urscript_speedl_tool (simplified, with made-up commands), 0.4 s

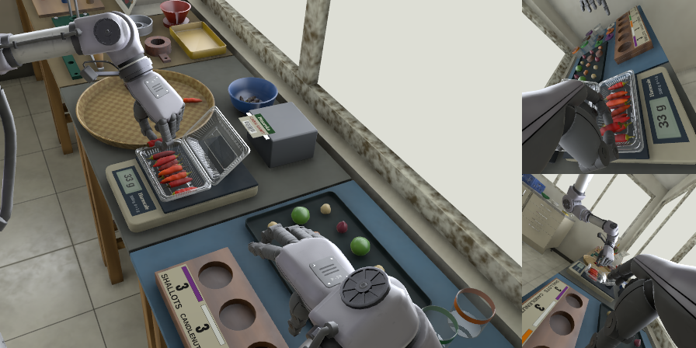R 57 545 411, -24 86 44, -41 -50 76, 96, tips 15 -12 123, 26 105 124, 5 106 125, -16 106 122, -40 102 103. L -163 621 795, 0 100 0, -79 0 61, 0, tips 15 -35 108, 22 -55 109, 5 -45 64, -12 -42 57, -28 -39 52. Base. Camera 1432, 4 65 76, 100 -6 0

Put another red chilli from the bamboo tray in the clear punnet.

right: speedl(in_tool([0.000, 0.000, 0.000, 0.00, 0.00, 0.00]), a=5)
right: rq_move(0)
right: set_thumb([0.000, 0.000, 0.000])
right: set_index([0.000, 0.000, 0.000])
right: set_middle([0.000, 0.000, 0.000])
right: set_ring([0.000, 0.000, 0.000])
right: set_little([0.000, 0.000, 0.000])
left: speedl(in_tool([0.016, -0.087, 0.039, 0.01, 0.00, 0.20]), a=5)
left: rq_move(251)
left: set_thumb([-0.003, 0.012, 0.004])
left: set_index([0.000, -0.012, 0.005])
left: set_middle([0.000, 0.000, 0.000])
left: set_ring([0.000, 0.000, 0.000])
left: set_little([0.000, 0.000, 0.000])
set_base([0.000, 0.000, 0.000])
